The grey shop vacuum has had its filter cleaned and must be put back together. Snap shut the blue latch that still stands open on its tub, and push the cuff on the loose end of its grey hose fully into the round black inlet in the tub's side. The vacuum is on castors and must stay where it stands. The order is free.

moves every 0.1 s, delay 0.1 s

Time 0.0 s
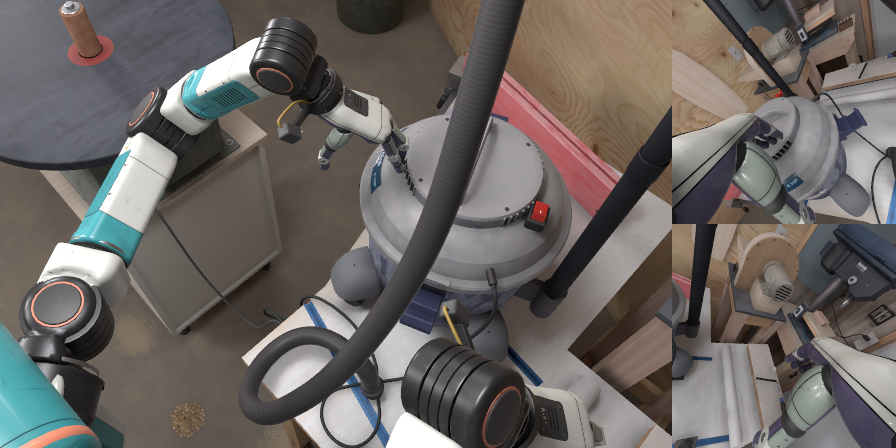C558 R550658281500600500600500498093t515490622i521603619m504605623r487605619l472601598e484643217 L508669380500600500400500502093t515510622i521397619m504395623r487394619l472398598e427675404

hold
L498502498500499500500t500496500i500503501m500504500r500504500l500502501
L497506494499498500500t500493500i500506502m500507500r500507500l500505503
R499499500 L494514488497497500500t500490500i500509503m500510500r500510500l500507504
L491523481496494501500t500489500i500510503m500511500r500511500l500506503
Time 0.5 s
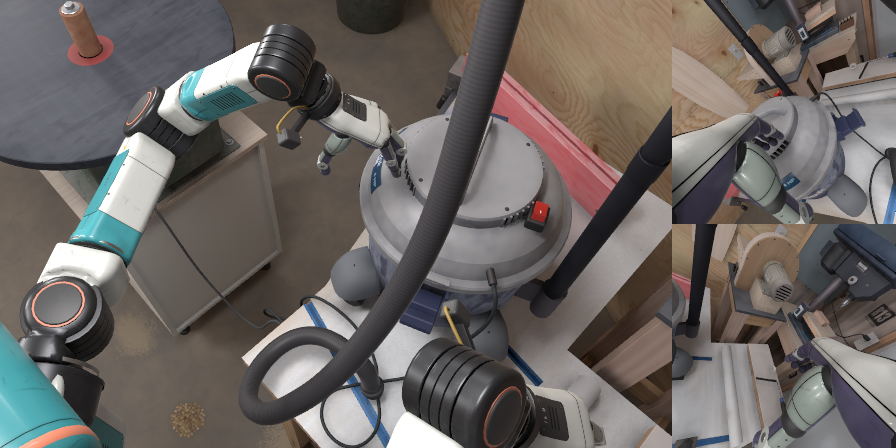C558 R550658281500600500600500498093t515490622i521603619m504605623r487605619l472601598e484643217 L508671378500600499400500500090t515505622i521401620m504400623r488400620l472402600e426675404

L487529474495492501500t500489500i500511502m500511500r500511500l501507503
L486533470494491501500i500504501m500502500r500505500
L487536469494491501500t501475498i499512501m500506500r500504500l500505502
L489538470494491501500t500501500i500502500m500502500r500501500l500501500
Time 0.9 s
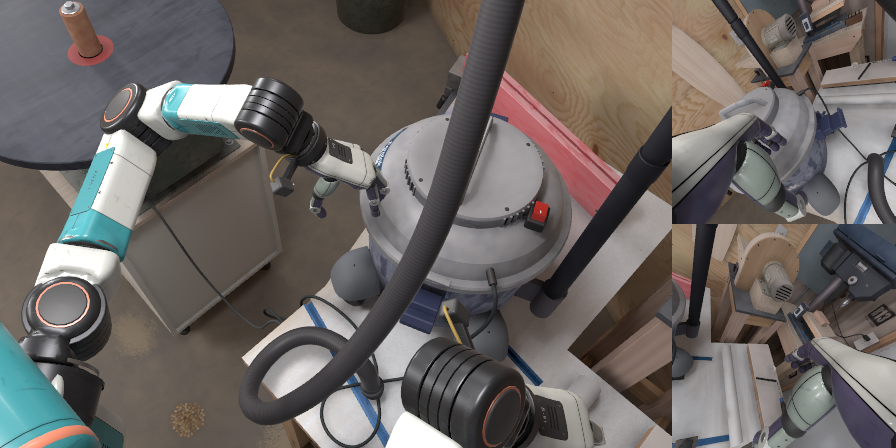C558 R550658281500600500600500498093t515490622i521603619m504605623r487605619l472601598e484643217 L502684366499600491401498488068t515493622i521411623m504410623r488411620l472409604e417675406

L492539471494492500500t500503500m500503500r500502500l500502501
L495539473494493500500t500493498i500507500m500505499
L499540474495493499500t500503500i500499500m500501500
L503541475496494499500i500498500
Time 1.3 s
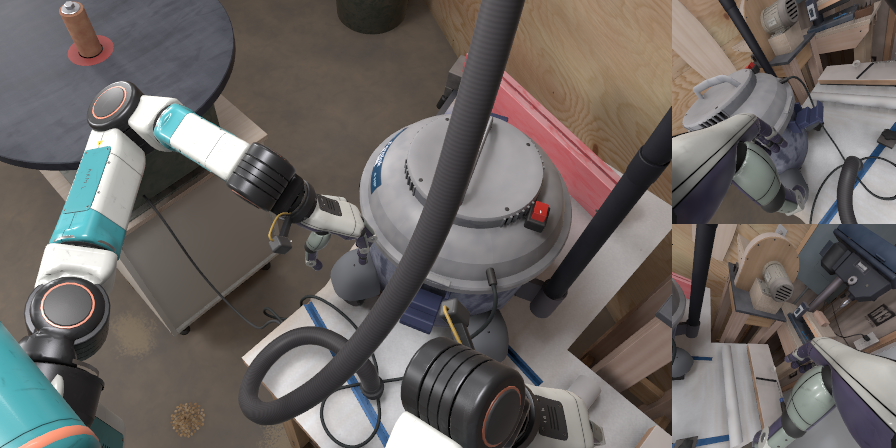C558 R550658281500600500600500498093t515490622i521603619m504605623r487605619l472601598e484643217 L500702354500599483403496477053t515484622i521418623m504415623r488412620l472412604e412674406

L507542475496495499500
L509543477496495498500m500499500
L511543478497496498500i500499500m500499500
L511543478497496498500
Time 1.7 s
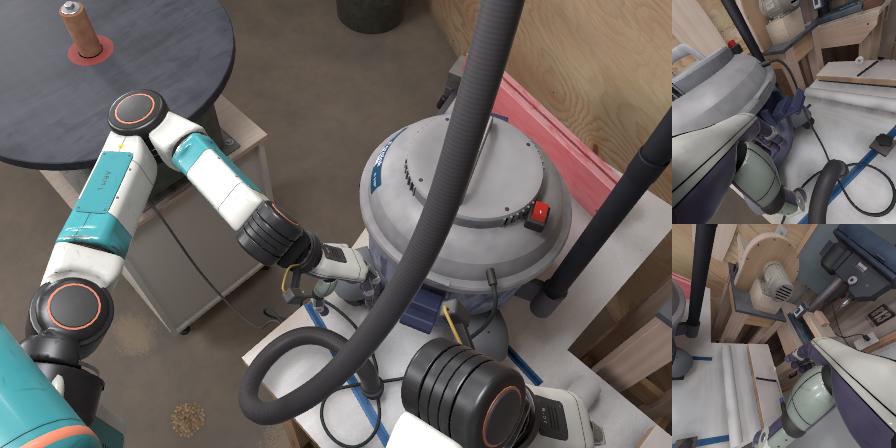C558 R550658281500600500600500498093t515490622i521603619m504605623r487605619l472601598e484643217 L503720343504597478405497469063t515491622i521414623m504413623r488412620l472412605e418678406

L512543478497496497500
L512542478497496497500
L510538480498496498500e523522492
L508531484498497498500e518518492
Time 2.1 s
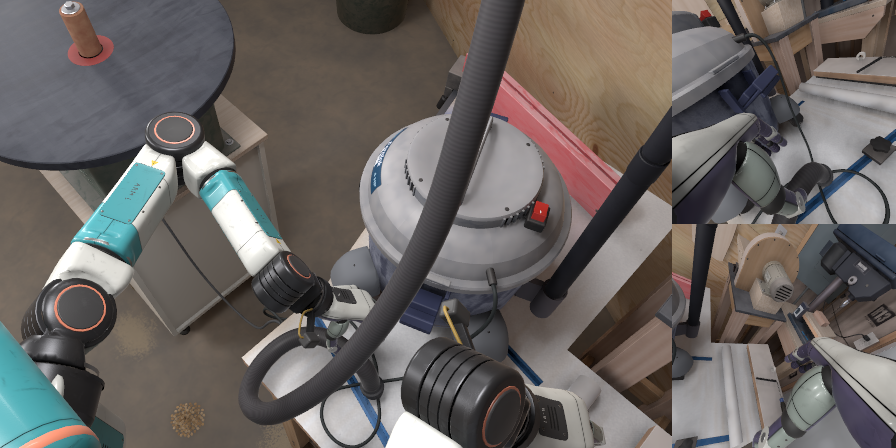C558 R550658281500600500600500498093t515490622i521603619m504605623r487605619l472601598e484643217 L509739333508596474407498464064t515492622i521413623m504413623r488413620l472412605e429689403

L506521489499498498500
L503515493
L501507496500499500500
hold
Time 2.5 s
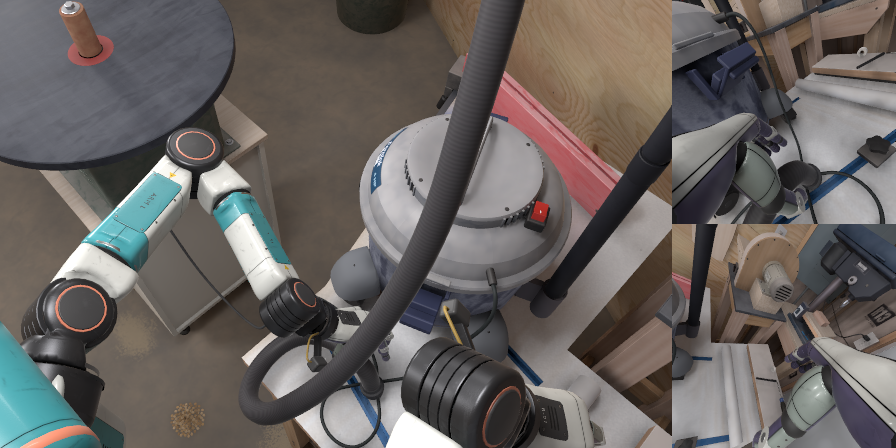C558 R550658281500600500600500498093t515490622i521603619m504605623r487605619l472601598e484643217 L511748329511596473408499461064t515492622i521413623m504413623r488413620l472412605e435695400

L500500500
hold
Lt500499500
L500502499501501499500t500496500i500503500m500504500r500503500l500503501
L501506497502501497500t500495500i500504500m500505500r500504500l500504501
L503513495505502495500i500504500m500505500r500504500l500504501
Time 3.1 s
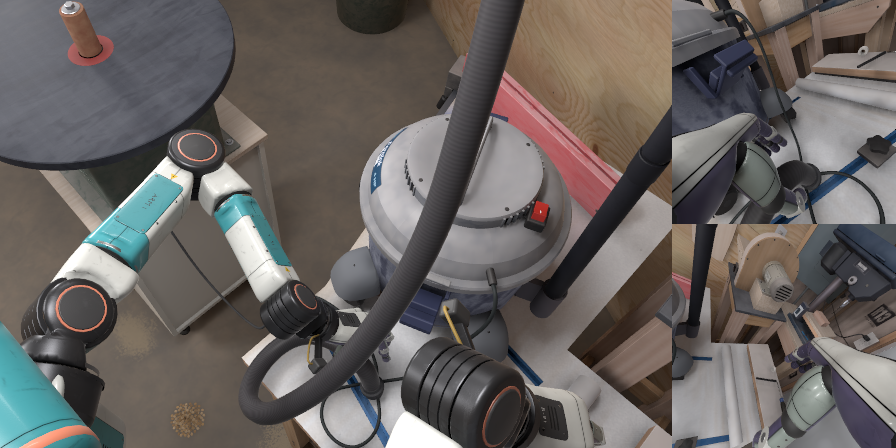C558 R550658281500600500600500498093t515490622i521603619m504605623r487605619l472601598e484643217 L511749329511596473408500461062t515491622i521414623m504413623r488413620l472413605e435696400

L504521494508503494500i500504500m500505500r500504500l500504501
L504525494508503494500i500504500m500505500r500505500l500501500
L504524495505502495500t500499500i500504500m500505500r500505500
L503522497t500498500i500504500m500505500r500505500l500501500
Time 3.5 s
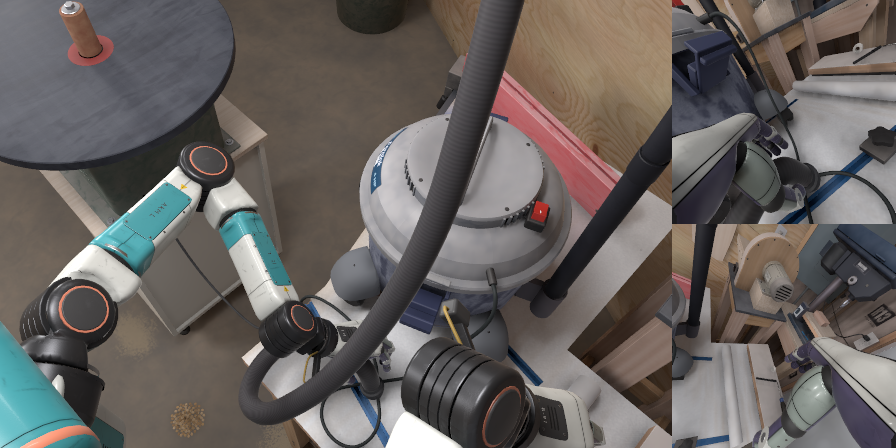C558 R550658281500600500600500498093t515490622i521603619m504605623r487605619l472601598e484643217 L513757327518597482407511465052t515487622i521419623m504420623r488418620l472417606e438703397

L502519499501500499500t500497500i500504500m500505500r500505500l500499500
L502514500t500496500i500505500m500505500r500505500l500498500
L501509499i500505500m500505500r500506500l500499500
L500505500t500497500i500506500m500505500r500506500l500502501
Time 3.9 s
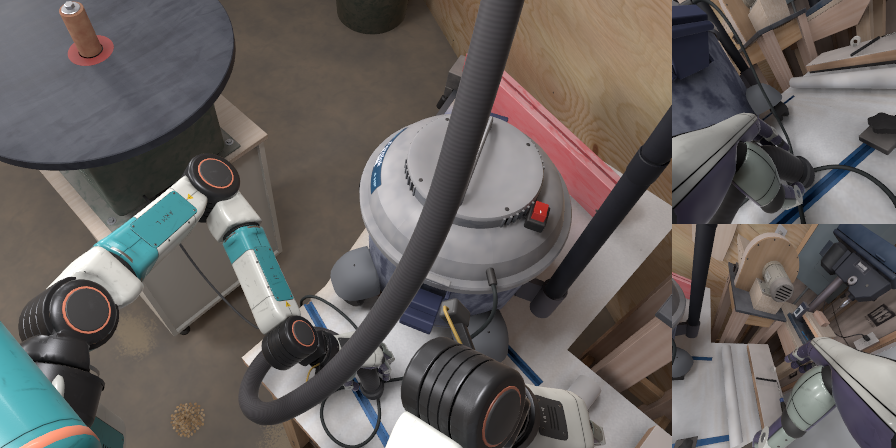C558 R550658281500600500600500498093t515490622i521603619m504605623r487605619l472601598e484643217 L515765326520597484407514466044t515484622i521424623m504426623r488425620l472416606e439708395

Lt500497500i500506500m500505500r500506500l500504501
Lt500495500i500506500m500505500r500506500l500504501
Lt499495500i500506500m500505500r500506500l500505501
Lt499495500i500507500m500506500r500506500l500505501
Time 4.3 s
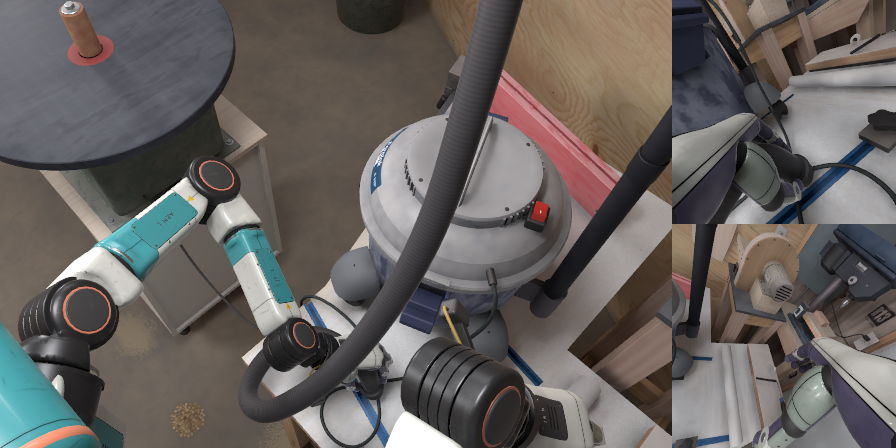C558 R550658281500600500600500498093t515490622i521603619m504605623r487605619l472601598e484643217 L515767326520597484407514466034t516480622i521431623m504432623r488432620l472419607e439708395

Lt500497499i500508499m500507499r500506500l500505501
Lt500497499i500503500m500507499r500506500l500505501
Lm500508499r500506500l500505500
Li500503500m500503499l500504500
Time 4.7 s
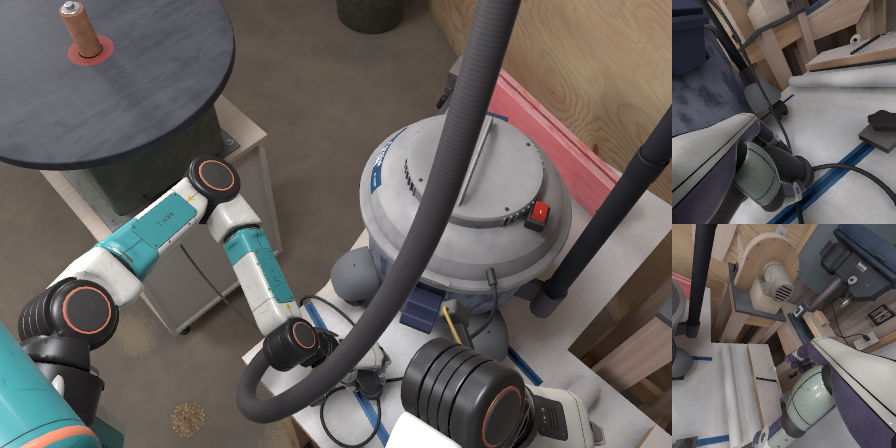C558 R550658281500600500600500498093t515490622i521603619m504605623r487605619l472601598e484643217 L515767326520597484407514466033t516483623i521434623m504435624r488440620l472425608e439708395

Lt502474493i499514497m500508497r500502500l500506500
Lt504455481i499525492m501514493l500508500
Lt507445470i499532487m501518491l501511500
Lt507445470i498533487m501519491l501509500
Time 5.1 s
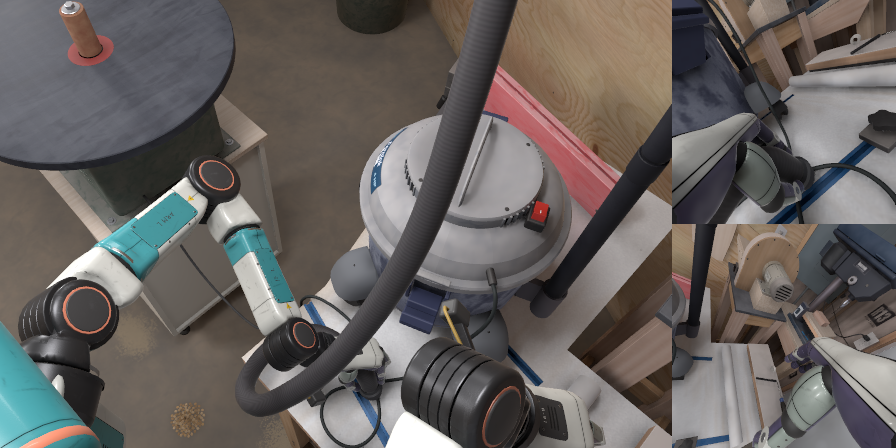C558 R550658281500600500600500498093t515490622i521603619m504605623r487605619l472601598e484643217 L515767326520597484407514466031t516482622i521435623m503436624r488443620l472433608e439708395

Lr500501500l501507500
Lt507446469i498535486m502521491r500502500l500504499
Lt507446468i497536485m504522491r500504500l500504499
Lt507446468i497537485
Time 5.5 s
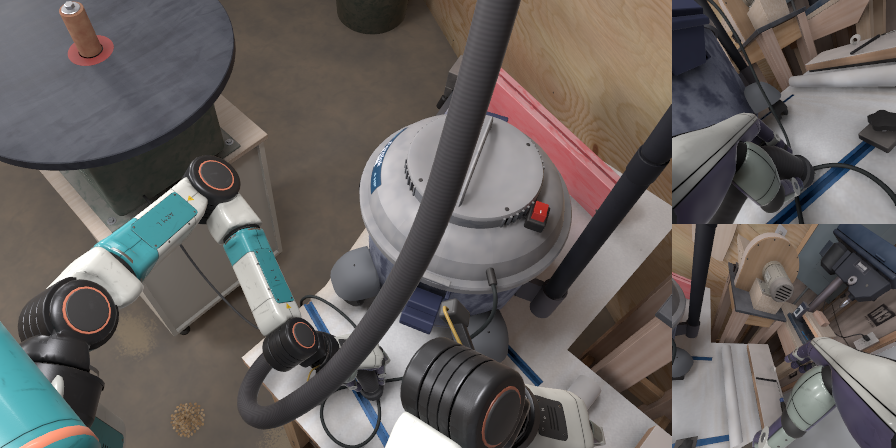C558 R550658281500600500600500498093t515490622i521603619m504605623r487605619l472601598e484643217 L515767326520597484407514466029t516479622i523434623m500437624r488444620l473443607e439708395

Ll500502500
Lt506445467i495538484m497525489r500503500l500502500
Ll500502500
Lt505444467
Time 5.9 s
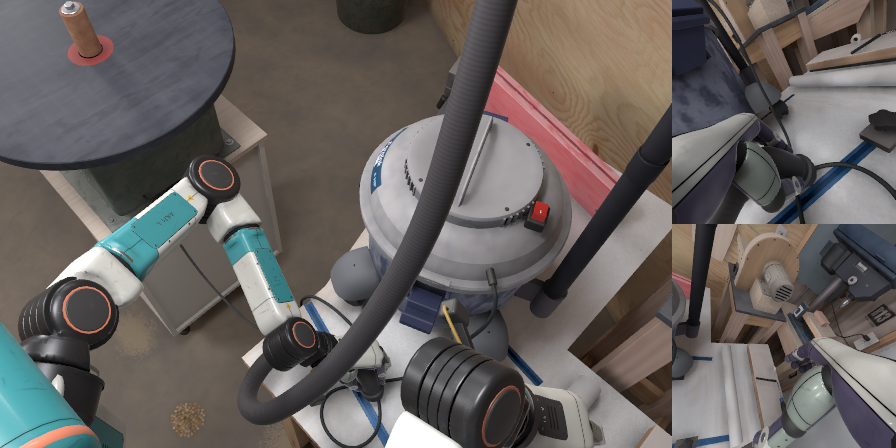C558 R550658281500600500600500498093t515490622i521603619m504605623r487605619l472601598e484643217 L515767326520597484407514466030t518479622i523434623m508435625r488448620l472446607e439708395

Lm501525489l500501500
Li496539484m503524490l500501500
hold
hold
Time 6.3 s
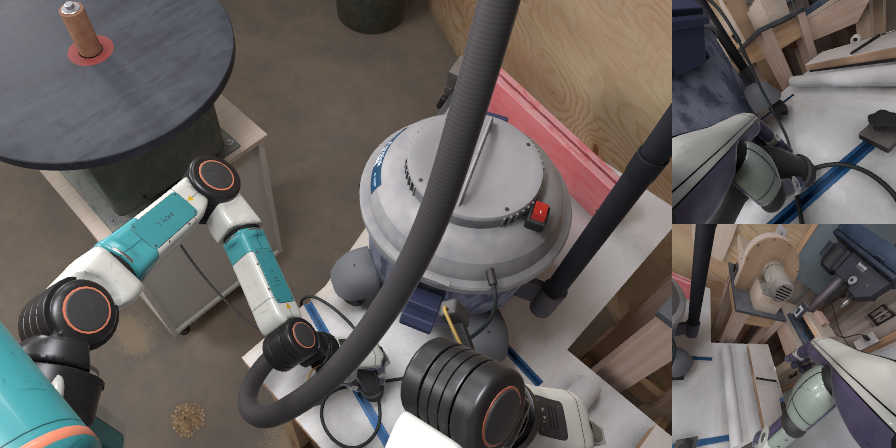C558 R550658281500600500600500498093t515490622i521603619m504605623r487605619l472601598e484643217 L515767326520597484407514466029t518479622i523434623m503437625r488450620l472447607e439708395

Li496539483r500501500
Ll500501500
hold
hold
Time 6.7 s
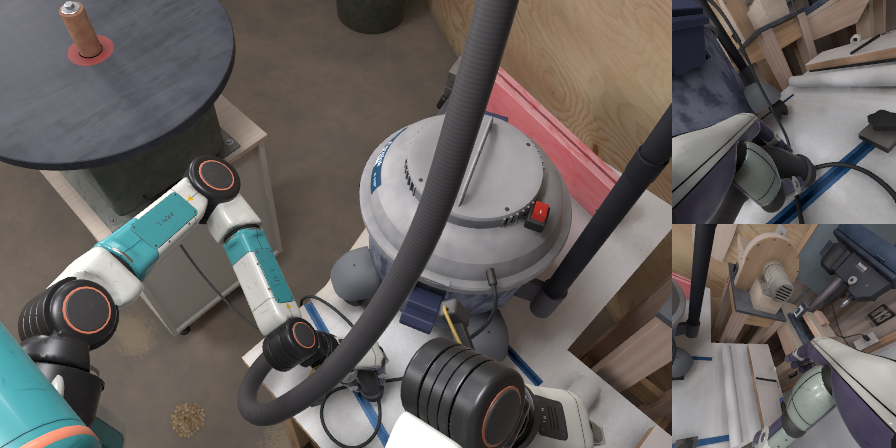C558 R550658281500600500600500498093t515490622i521603619m504605623r487605619l472601598e484643217 L515767326520597484407514466028t518479622i523434623m501439624r488450620l472448607e439708395

Lt506444467
Rt500503500i500497501m500497500r500497500l500498501 L500498500
Rt500507500i500494502m500493500r500493500l500495503 L499493501
Rt500510500i500491503m500490500r500490500l500493504 L497484502499500499500
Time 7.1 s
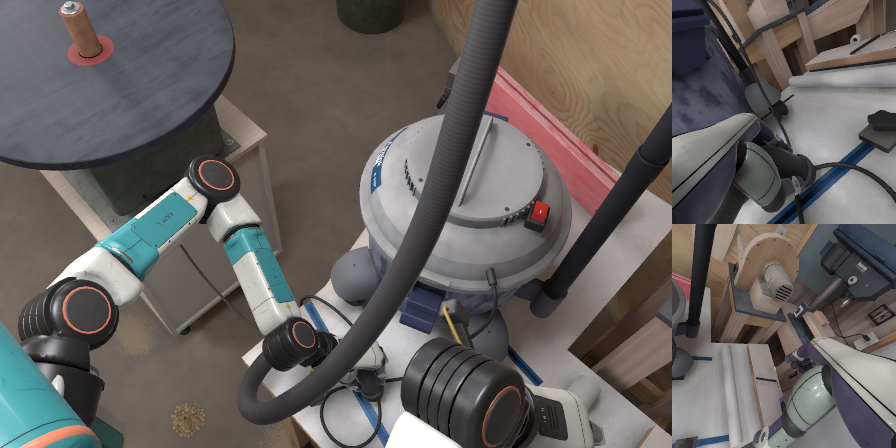C558 R550658281500600500600500498093t515492622i521602620m504604623r487604620l472600599e484643217 L515766326520597484407514466028t518479622i523433623m501439624r488451620l472449606e439708395

Rt500511500i500490503m500489500r500489500l500494503 L494474504499500498500i496540483
Rt500511500i500490502m500489500r500489500l501493503 L491467510497500497500
Rt500511500i500489501m500489500r500489500l501492503 L489463520494501496500
Rt500510500i500489501m500489500r500489500l501491503 L486464529492502495500
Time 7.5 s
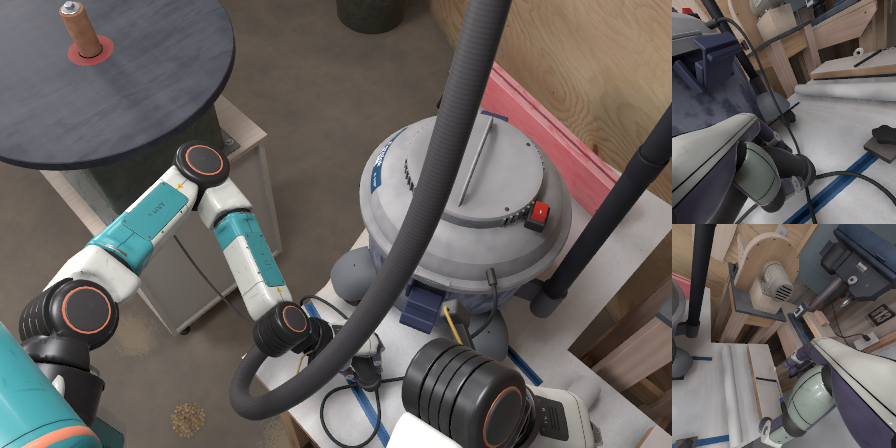C558 R550658281500600500600500498070t515505622i521590623m504590623r488590620l472592603e484643217 L512755330523595481407516466028t518479622i522433623m500439624r488451620l472449606e435702399

Rt500507500i500489500m500489500r500489500l500490503 L484465536490502494500
Rt500506500i500489500m500489500r500489500l500491502 L484466539489502493500
Rt500505500i500491500m500495500r500495500l500491502 L484467539489502493500
R499500502501500499500t500506500i500497500m500495500r500495500l500497501 L485468539490502493500e447451497
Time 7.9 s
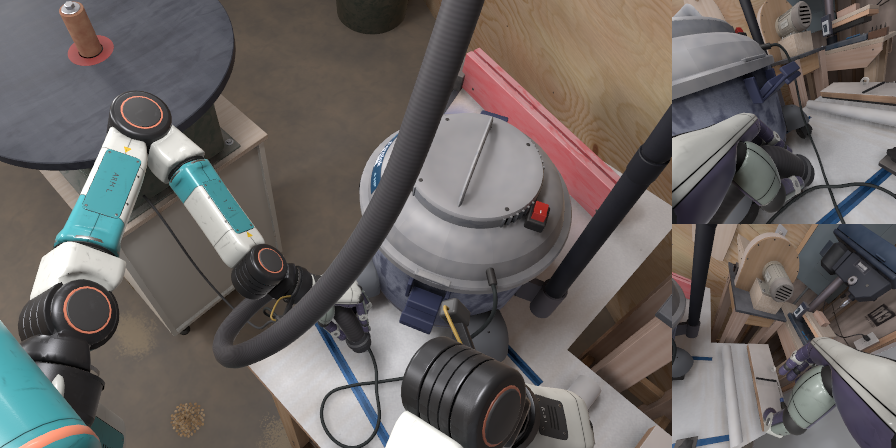C558 R550658281500600500600500498047t515514622i521576623m504577623r488576620l472580607e484643217 L506740345532589467408520466028t518479622i522433623m500439624r488451620l472449606e414680406

R499501506502499499500t500507500i500498500m500496500l500498500 L486470540490502493500
R499502515505497498500t500501499i500496499m500497499l500497500 L486473539490501492500
R499503525509496496500t502518495i499486498m500493498 L486476539491500491500
R498504534512495494500t500501500i500499500m500499500 L486479538492500490500
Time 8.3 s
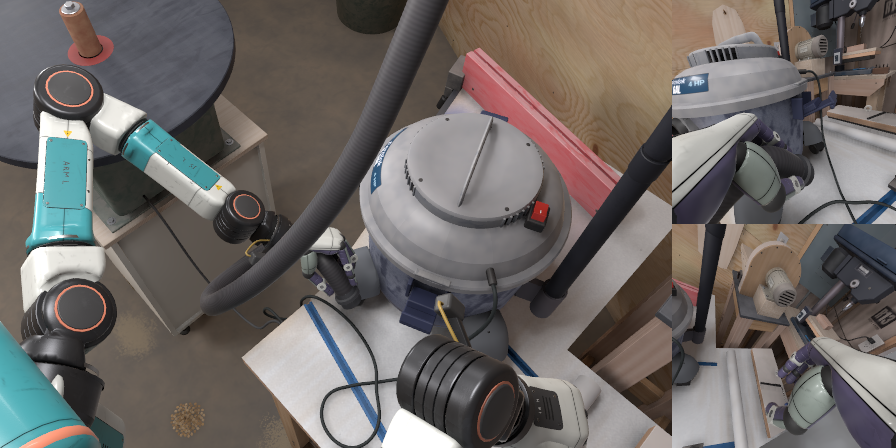C558 R550658286502600506600498501037t515520622i521571623m504572623r488573620l472576607e484644217 L500727361541579455410526464028t518479622i522433623m500439624r488451620l472449606e392663404

R497505540513494493500t500501500i500502500 L487483538492500489500
R497506542514493493500t499495502i500507501m500503501 L488487538493499488500
R498506542515493493500 L490490537494498486500
R499506542515493493500 L491493536494497485500
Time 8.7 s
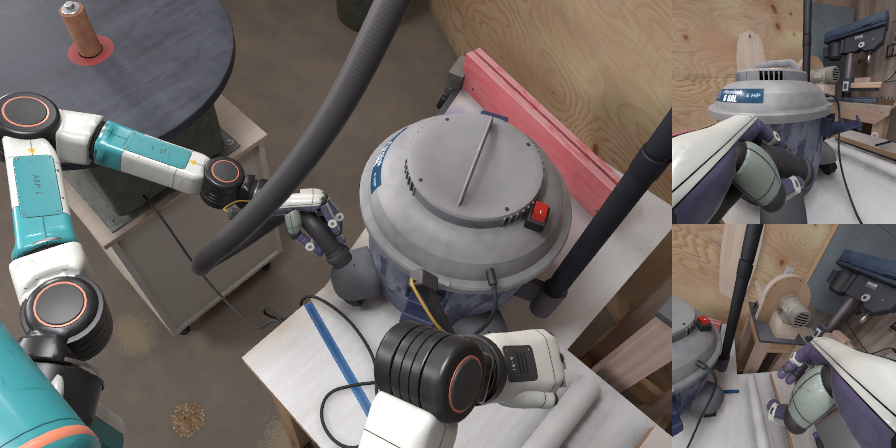C558 R549661304510596526599487509033t515524622i521571623m504572623r488573620l472575607e486649219 L495720378555566448416537460028t518479622i522433623m500439624r488451620l472449606e373673399

R498506542515493492500 L491495536494496484500
R498507542515493492500 L491497537495495484500
R498507542515493493500 L492499536495495483500
R499506542515493493500 L493500535495495482500
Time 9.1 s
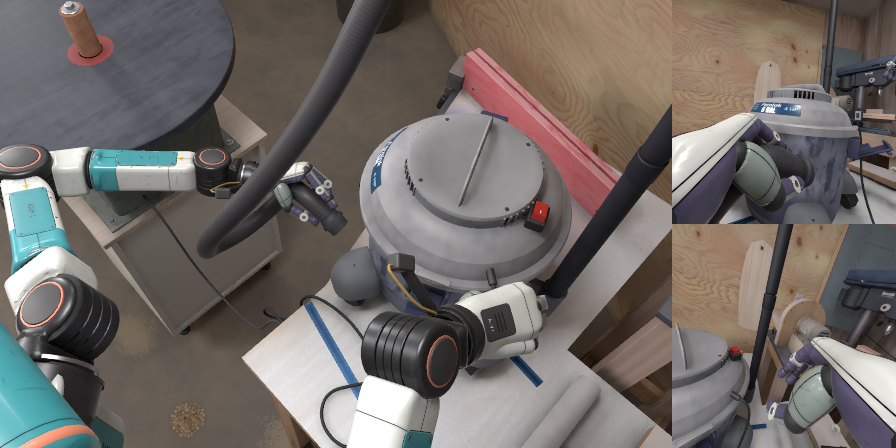C558 R548663323517587547595474515034t515523622i521572623m504572623r488573620l472574607e489656223 L492718394571547448430552452028t518479622i522433623m500439624r488451620l472449606e363696392

R499506543515493493500 L493501536495495482500e505554479
R498507543515493493500 L492501536496494483500e511549481
R498507542515493493500e500511518 L492501536495494483500e516543483
R499507542515494493500e498500519 L493501534495495483500e521538486
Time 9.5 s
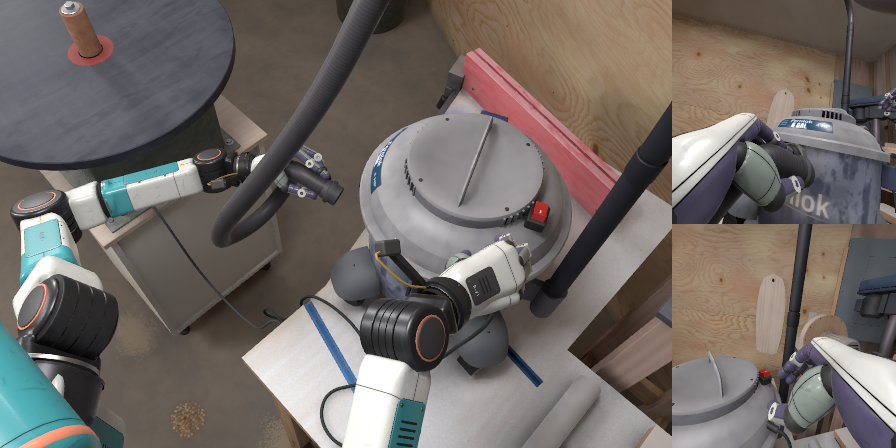C558 R548666343518572567590461518034t515523622i521572623m504572623r488573620l472574607e490666231 L489718410584524452449565443028t518479622i522433623m500439624r488451620l472449606e365718384

R499506541515494492500e497500523 L495501532496495483500e525533489
R499507538513494493500e497509525 L499501524496496486500e523526492
R499505532511495495500e497516525 L507499510497498492500e519517496
R499503523508496496500e497515521 L510498500499499496500
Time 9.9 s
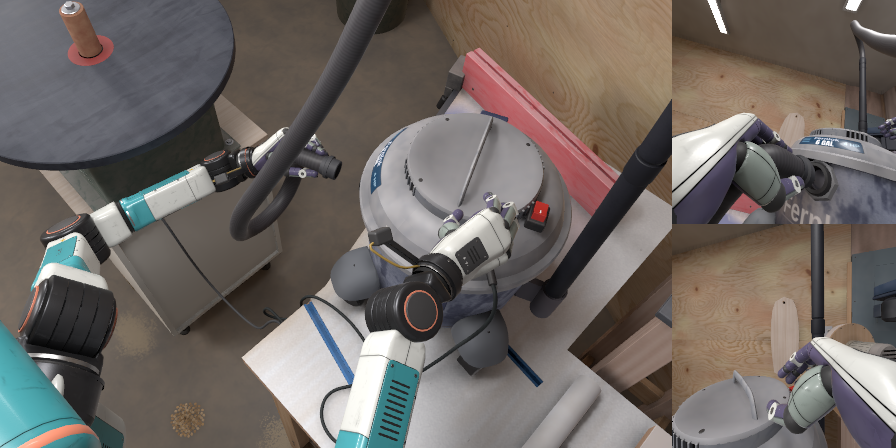C558 R548668361518555582584449517034t515523622i521572623m504572623r488573620l472574607e489667240 L489718422590504457467571437028t518479622i522433623m500439624r488451620l472449606e374732379

R499501513505497497500e498511513 L508499497
R499500507503499498500e498506506 L504499498
hold
hold
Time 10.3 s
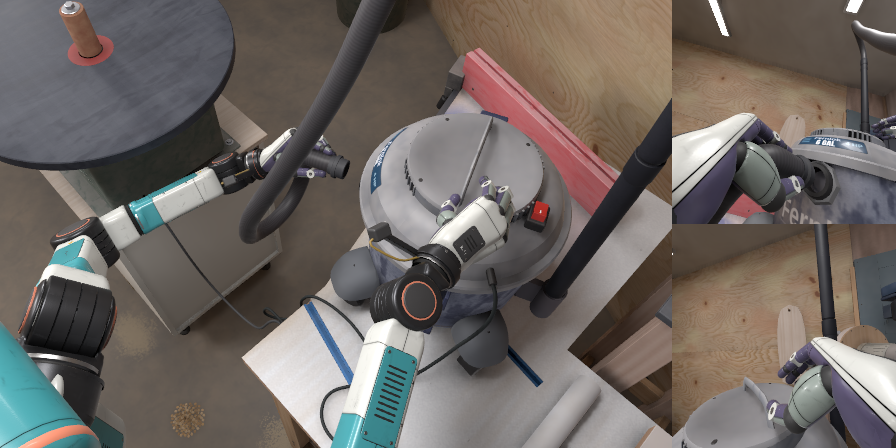C558 R547669367517549586582444516034t515523622i521572623m504572623r488573620l472574607e488671247 L492718421591503458468571437028t518479622i522433623m500439624r488451620l472449606e378734379

hold
hold
hold
hold
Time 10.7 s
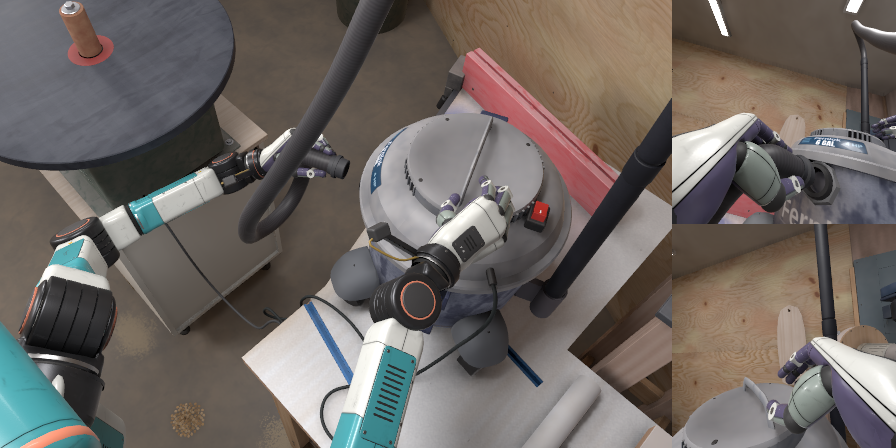C558 R547669366517549586582444516034t515523622i521572623m504572623r488573620l472574607e488672247 L492718421591503458468571437028t518479622i522433623m500439624r488451620l472449606e378734379

hold
hold
R500501502t500504500i500496500m500497500r500495500l500492501 L500500499
R500503505t500505500i500495500m500495500r500494500l500490501 L501500499
R500508511t500505500i500495500r500494500l500493500 L502500498
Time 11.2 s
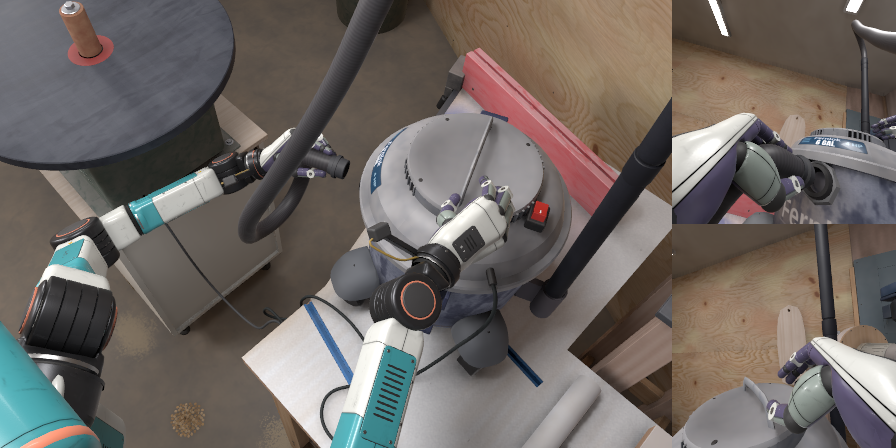C558 R548669367517549586582444515033t515524622i521571623m504572623r488572620l472573608e488672247 L492718421591503458468571437028t518479622i522433623m500439624r488451620l472449606e378734379

R501511514t500505500i500495500m500495500r500494500l501500500 L504500498
R501512515t500504500i500495500m500495500r500494500l500501500 L506500497499500498500
R502510513t500504500i500494499m500495500r500494500l500497500 L507500496e505501501
R501507509t500504500i500494499m500495500r500494500l500501500 L507500495e504500502
